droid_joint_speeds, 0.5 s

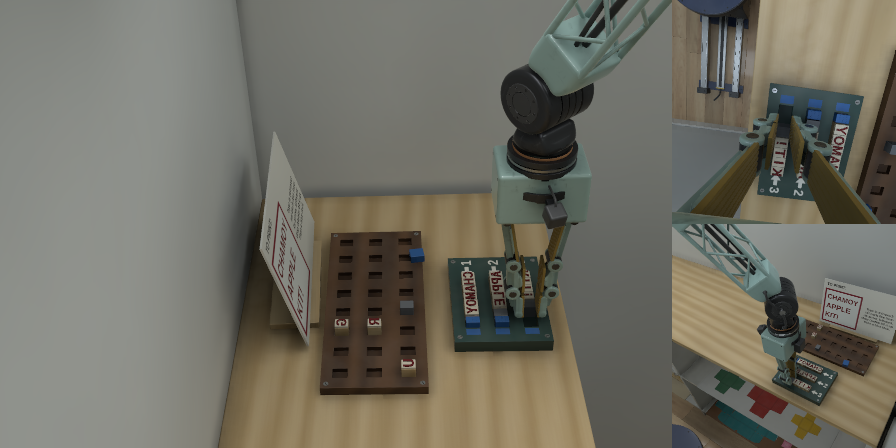R joints -40 39 110 1 32 39, 588 464 929, -1 0 -100, 0 100 0, 19. Torso joints 144. Base. Camera -441 648 1850, 80 7 -60, 4 -100 -6

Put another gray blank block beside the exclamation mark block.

[0.00, 0.00, 0.00, 0.00, 0.00, 0.00, 0.83, 0.000, 0.000, 0.000, 0.000]
